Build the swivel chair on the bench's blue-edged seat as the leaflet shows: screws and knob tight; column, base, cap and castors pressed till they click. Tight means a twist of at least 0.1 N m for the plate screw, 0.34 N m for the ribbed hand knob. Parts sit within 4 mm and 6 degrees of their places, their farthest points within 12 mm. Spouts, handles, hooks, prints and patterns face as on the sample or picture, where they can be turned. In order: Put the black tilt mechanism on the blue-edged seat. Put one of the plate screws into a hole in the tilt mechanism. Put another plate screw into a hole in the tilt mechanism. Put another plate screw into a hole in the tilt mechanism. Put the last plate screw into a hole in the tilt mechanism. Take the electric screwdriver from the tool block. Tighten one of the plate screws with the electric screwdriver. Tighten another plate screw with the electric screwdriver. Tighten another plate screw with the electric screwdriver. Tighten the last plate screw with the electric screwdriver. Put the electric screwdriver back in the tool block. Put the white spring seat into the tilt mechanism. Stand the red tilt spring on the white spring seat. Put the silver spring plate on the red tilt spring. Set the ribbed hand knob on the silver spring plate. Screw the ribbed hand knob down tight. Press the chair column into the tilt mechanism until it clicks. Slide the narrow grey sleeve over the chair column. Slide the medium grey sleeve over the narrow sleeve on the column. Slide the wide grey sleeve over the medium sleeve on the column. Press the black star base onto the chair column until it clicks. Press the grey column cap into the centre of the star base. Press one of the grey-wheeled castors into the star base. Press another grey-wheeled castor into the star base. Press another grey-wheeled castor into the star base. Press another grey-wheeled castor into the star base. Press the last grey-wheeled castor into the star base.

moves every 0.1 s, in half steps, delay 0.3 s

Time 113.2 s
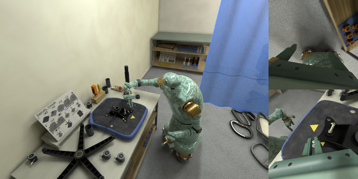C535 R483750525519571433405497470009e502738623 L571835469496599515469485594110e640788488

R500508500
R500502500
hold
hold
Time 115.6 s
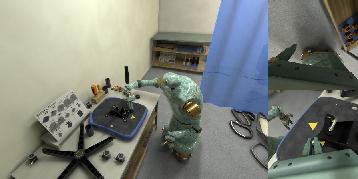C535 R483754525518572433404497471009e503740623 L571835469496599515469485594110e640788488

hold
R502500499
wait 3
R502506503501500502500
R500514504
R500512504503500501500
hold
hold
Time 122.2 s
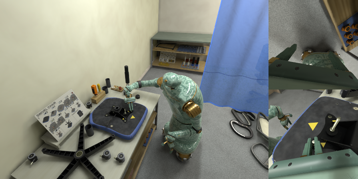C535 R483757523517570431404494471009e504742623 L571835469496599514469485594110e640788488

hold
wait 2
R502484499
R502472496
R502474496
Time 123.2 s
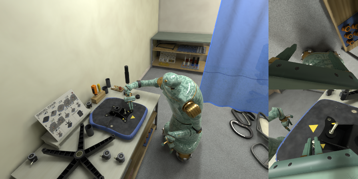C535 R483753523517571431404495471009e503740622 L571835469496599515469485594110e640788488

R500506504
R499512510
R499514510
R500514504
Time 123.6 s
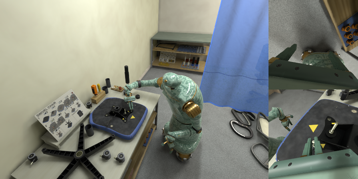C535 R483753523517571431404495471009e503740622 L571835469496599515469485594110e640788488

R501508502
hold
hold
R502500499
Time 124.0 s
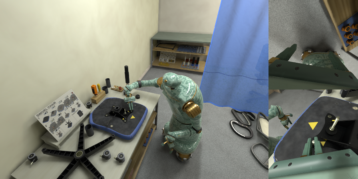C535 R483756525517571431404495471009e504741624 L571835469496599515469485594110e640788488

R501504497
R501506497
R501508497
R502508499
R500508500
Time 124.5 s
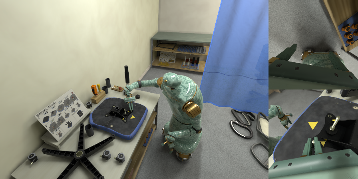C535 R483757524517571431404495471009e504741624 L571835469496599515469485594110e640788488

R500496500
hold
hold
hold
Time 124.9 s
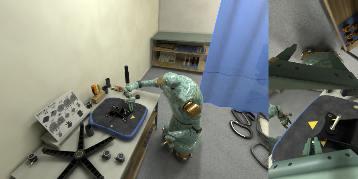C535 R483758524517571431404494471009e504742624 L571835469496599515469485594110e640788488

hold
hold
R503484501
R503470501
R500476500
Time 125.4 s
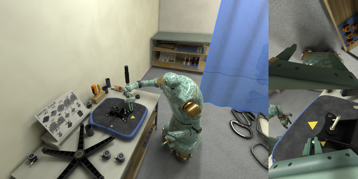C535 R483758524517571431404495471009e504742623 L571835469496599515469485594110e640788488

R500492500
hold
hold
R501506502
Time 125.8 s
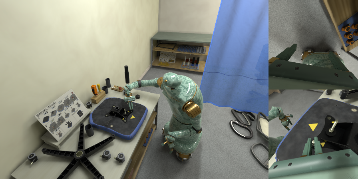C535 R483754524517571431404495471009e503740623 L571835469496599515469485594110e640788488

R499514503
R499512503
hold
hold
hold
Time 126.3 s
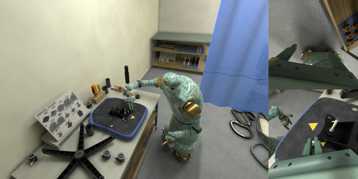C535 R483755524517571431404495471009e504741623 L571835469496599515469485594110e640788488

R500502500
R502504499
R502508499
R502508499
R502508499
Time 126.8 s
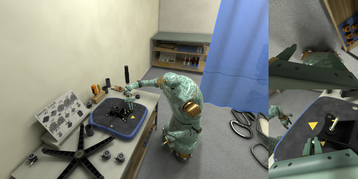C535 R483756524517571431404495471009e504741624 L571835469496599515469485594110e640788488

R502508499
R500508500
R500508500
R500494500
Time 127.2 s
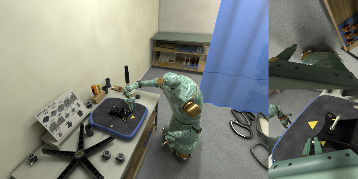C535 R483758524517571431404495471009e504742624 L571835469496599515469485594110e640788488

hold
hold
hold
hold
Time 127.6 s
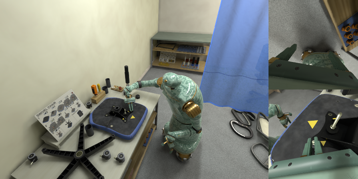C535 R483759524517571432404495471009e504742624 L571835469496599515469485594110e640788488

hold
R500500500
R500504500
R502506499
hold
R500500500
R500500500
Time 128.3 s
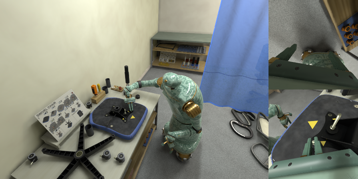C535 R483759524517571431404495471009e504742624 L571835469496599515469485594110e640788488

hold
R500500500500500500509
hold
R502498499
hold
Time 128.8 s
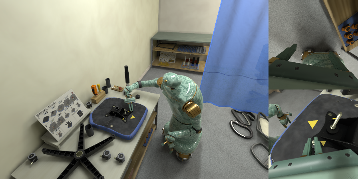C535 R483759524517571431404495471011e505743624 L571835469496599515469485594110e640788488

R499486510
R495464526
R486438543498500504500
R474418559495502512500
R463406568494504522500
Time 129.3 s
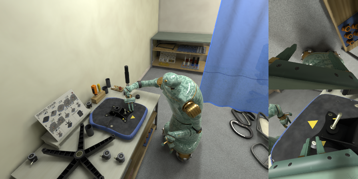C535 R483758525517571431404495471018e505742624 L571835469496599515469485594110e640788488

R456402572495504531500
R451402570494506534508
R449404572494506534500
R447404573492508535500
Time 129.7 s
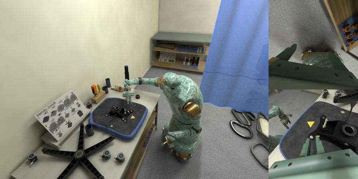C535 R477742536510570429405486473018e507733632 L571835469496599515469485594110e640788488

R446406574493510536500
R445408576493512536500
R446410578494512534500
R447412584494514534500
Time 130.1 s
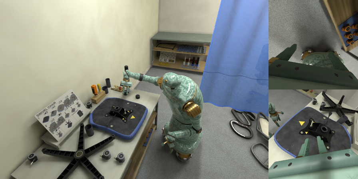C535 R466722552489566426410461478026e511725639 L571835469496599515469485594110e640788488

R447414587491514533500
R447416591491516533500
R450422597490518531500
R453428602488520528500
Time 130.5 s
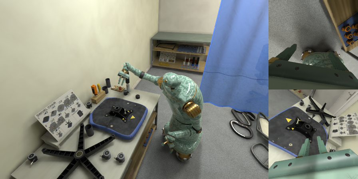C535 R454703568467557425422439488026e514720643 L571835469496599515469485594110e640788488

R454436608487522526500
R459444612484524521500
R464454621482526517500
R472466626478528510500
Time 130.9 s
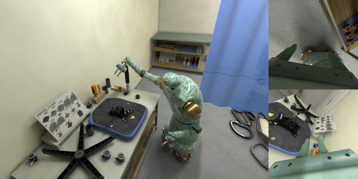C535 R443686589447542427436423502026e517718646 L571835469496599515469485594110e640788488

R475478628477530504500
R481494629475532496500
R483514628474534487500e548478530
R483538621473534478500e537482520
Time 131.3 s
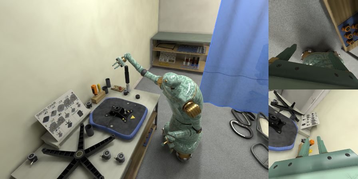C535 R435676614430526433448417522026e521717649 L571835469496599515469485594110e640788488

R482564608473532470500e517500509 Le498504504
R482594587475528461500
R488612570476526456500
R493624551478524455500
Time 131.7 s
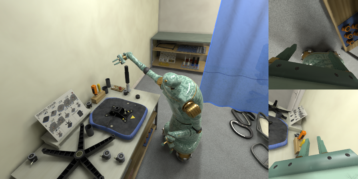C535 R431679641418521447451428549026e530714655 L571835470496599515469485594110e640788488

R497634539480520454500
R504636530484518456500
R511634523485518458500
R517632518487520461500
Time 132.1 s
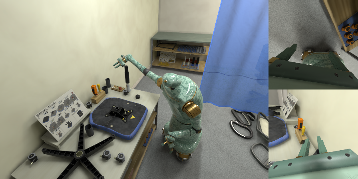C535 R428701657417537458444454569026e529719654 L571835469496599515469485594110e640788489

R522630515488520463500
R528630512487518466500
R531628510487518466500
R527598507492514475500
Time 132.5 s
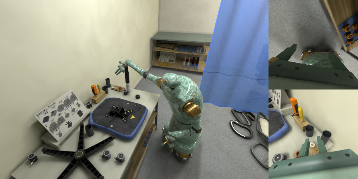C535 R430730663426557464445480581026e529730653 L571835469496599515469485594110e640788489

R514546504497508488500
R504510500
hold
hold
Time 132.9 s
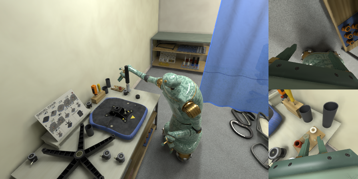C535 R436755665436570467454499589026e532740652 L571835469496599515469485594110e640788489

R484532493
R470562488
R467568487
R477550488
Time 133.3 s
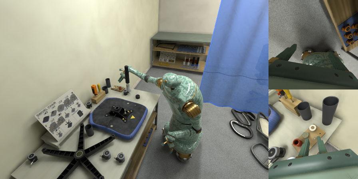C535 R436757665437571468455500589026e532741652 L571835469496599515469485594110e640788489

R483536491
R487526494
R494512497
R499502498
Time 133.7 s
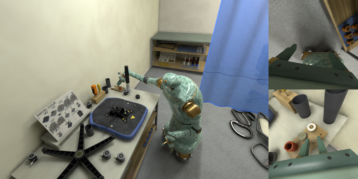C535 R430769662437571468454500589026e528744648 L571835469496599514469485594110e640788489

hold
R500498500500500500497
hold
R501498502500500500497
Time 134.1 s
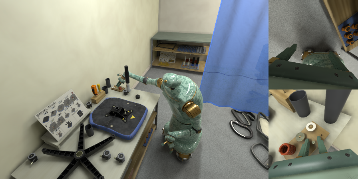C535 R428773661437571468454500589026e527745646 L571835469496599514469485594110e640788489

hold
R502498499500500500497
R502498499
R502498499500500500497
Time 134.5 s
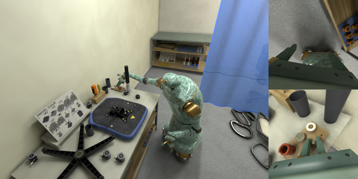C535 R428773662437571468454500589020e527745646 L571835469496599515469485594110e640788489

hold
R500498500500500500497
hold
R501498502500500500497
